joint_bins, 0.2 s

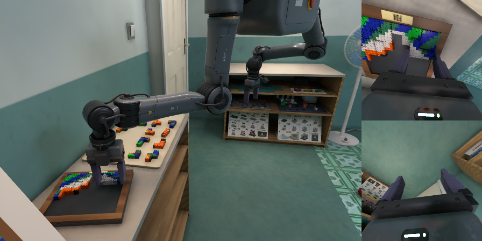R joints -18 43 0 107 -82 -50 96, 266 -379 29, 0 0 -100, 0 100 0, 94. L joints -1 0 71 97 10 -97 59, 151 617 48, 0 -1 -100, -66 -75 0, 61. Torso joints 502. Base. Camera -403 839 481, 67 -62 -40, -69 -72 -2

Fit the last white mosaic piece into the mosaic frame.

128 128 128 128 128 128 128 255 128 126 129 126 128 133 127 137 128 128 128 128
